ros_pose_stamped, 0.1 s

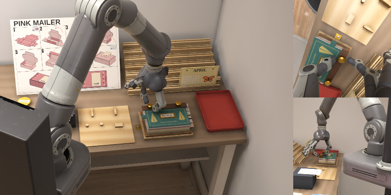R 548 -133 80, 0 0 -100, 53 85 0, 35, tips 0 -31 176, 30 120 161, 0 27 178, -30 119 161. Base. Camera -728 -589 1363, 69 26 -68, 40 -91 6
pose: {position: {x: 0.5482, y: -0.1333, z: 0.0804}, orientation: {x: -0.273, y: -0.962, z: 0.000, w: 0.000}}
gripper: {position: 0.0347}
thumb: {thumb_x: 0.0000, thumb_y: -0.0314, thumb_z: 0.1755}
index: {index_x: 0.0303, index_y: 0.1202, index_z: 0.1607}
middle: {middle_x: 0.0000, middle_y: 0.0266, middle_z: 0.1780}
ring: {ring_x: -0.0303, ring_y: 0.1190, ring_z: 0.1613}
base: {forward: 0.0000, left: 0.0000, turn_left: 0.000}

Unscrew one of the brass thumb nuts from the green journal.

pose: {position: {x: 0.5475, y: -0.1340, z: 0.0904}, orientation: {x: -0.273, y: -0.962, z: -0.001, w: 0.000}}
gripper: {position: 0.0382}
thumb: {thumb_x: 0.0000, thumb_y: -0.0345, thumb_z: 0.1761}
index: {index_x: 0.0303, index_y: 0.1235, index_z: 0.1576}
ring: {ring_x: -0.0303, ring_y: 0.1241, ring_z: 0.1573}
